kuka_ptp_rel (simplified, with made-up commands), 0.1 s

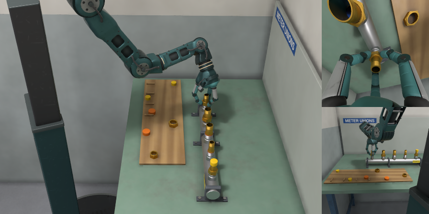R joints -5 25 75 -39 -91 -104, 537 -30 931, 0 0 -100, -26 97 0, 26, tips 0 -20 152, 19 11 152, -18 11 152. Torso joints 811. Base. Camera -158 -1288 1960, 29 75 -60, 93 -36 0

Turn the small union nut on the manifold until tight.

PTP_REL {A1 0.23, A2 -1.78, A3 3.16, A4 0.99, A5 3.42, A6 -6.14}
GRIP(12.0)
SET_thumb({thumb_x 0.0, thumb_y -4.3, thumb_z 1.5})
SET_index({index_x 4.6, index_y 2.5, index_z 2.0})
SET_middle({middle_x -5.5, middle_y 3.0, middle_z 2.5})
